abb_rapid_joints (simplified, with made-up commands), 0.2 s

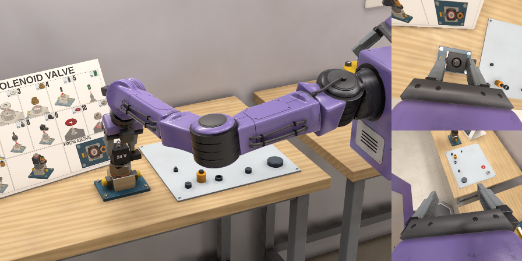R joints 132 51 79 143 97 43 -1, 304 28 1173, 19 72 -67, 98 -13 14, 94. L joints 111 105 66 90 70 70 -29, 442 648 968, 46 4 -89, 9 -100 0, 50. Torso joints 788. Base. Camera -1035 912 1782, 85 -27 -46, -31 -95 -2
T_ROB_R: MoveAbsJ [131.5,51.2,79.3,143.2,96.8,43.4,-1.4], v10, fine, tool0;
T_ROB_R: g_MoveTo 94.0;
T_ROB_L: MoveAbsJ [111.1,105.1,66.3,90.3,70.0,69.9,-29.3], v10, fine, tool0;
T_ROB_L: g_MoveTo 49.8;
Set_torso [788.1];
Set_base [0.0,0.0,0.0];

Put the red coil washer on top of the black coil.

T_ROB_R: MoveAbsJ [131.5,51.3,79.3,143.3,96.8,43.4,-1.4], v10, fine, tool0;
T_ROB_L: MoveAbsJ [111.3,105.3,68.4,90.5,68.9,72.8,-30.2], v50, fine, tool0;
Set_base [0.1,0.0,0.0];
